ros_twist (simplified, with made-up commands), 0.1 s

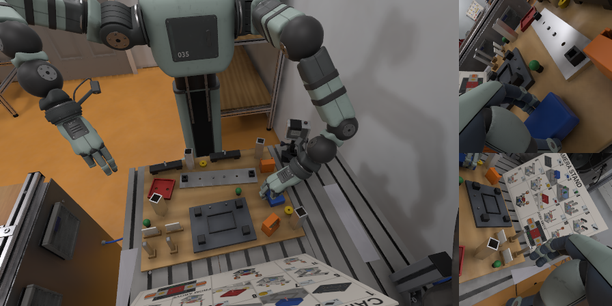R 448 -259 216, 0 0 -100, 86 51 0, 55, tips 13 6 105, 20 73 106, 5 73 105, -8 34 55. L 510 164 29, 0 0 -100, -10 99 0, 40, tips 13 -14 104, 20 -67 105, 6 -67 105, -9 -34 53. Base. Camera 844 -40 635, -65 13 -75, 20 98 0

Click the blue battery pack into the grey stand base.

right_twist: {linear: {x: 0.000, y: 0.000, z: 0.000}, angular: {x: 0.00, y: 0.00, z: 0.00}}
right_gripper: {position: 0.055}
right_thumb: {thumb_x: 0.000, thumb_y: 0.000, thumb_z: 0.000}
right_index: {index_x: 0.000, index_y: 0.000, index_z: 0.000}
right_middle: {middle_x: 0.000, middle_y: 0.000, middle_z: 0.000}
right_ring: {ring_x: 0.000, ring_y: 0.000, ring_z: 0.000}
left_twist: {linear: {x: 0.001, y: 0.000, z: 0.070}, angular: {x: 0.00, y: 0.00, z: 0.00}}
left_gripper: {position: 0.026}
left_thumb: {thumb_x: 0.000, thumb_y: 0.000, thumb_z: 0.000}
left_index: {index_x: 0.000, index_y: 0.000, index_z: 0.000}
left_middle: {middle_x: 0.000, middle_y: 0.000, middle_z: 0.000}
left_ring: {ring_x: 0.000, ring_y: 0.000, ring_z: -0.010}
cmd_vel: {linear: {x: 0.000, y: 0.000}, angular: {z: 0.00}}
